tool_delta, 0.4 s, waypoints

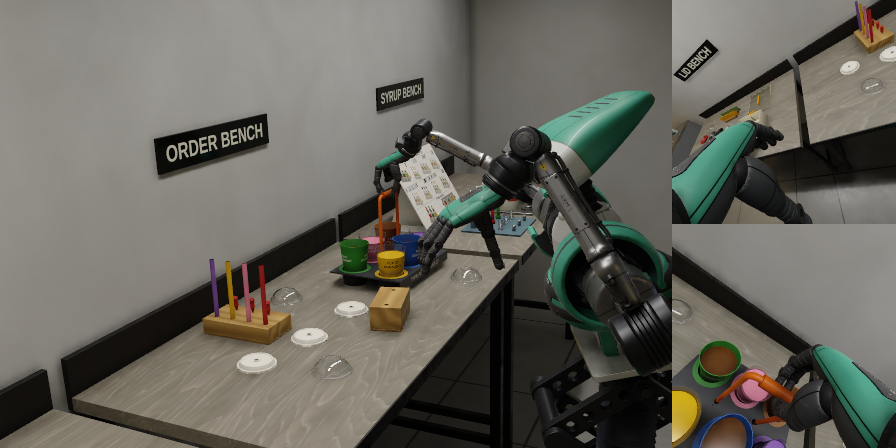R 133 492 2189, -2 100 0, -85 -1 53, 13, tips 15 34 123, 23 62 124, 6 62 124, -10 43 55, -22 42 51. L 188 384 1159, 0 100 0, 99 0 -13, 96, tips 15 12 123, 21 -106 124, 4 -106 125, -13 -107 122, -28 -104 102. Base. Camera 751, -1 26 97, 100 5 0

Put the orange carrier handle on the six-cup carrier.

R500500506500500500487t501513495i499494498m500495498r500500500l501499501 L500500501500500500500 B500500500
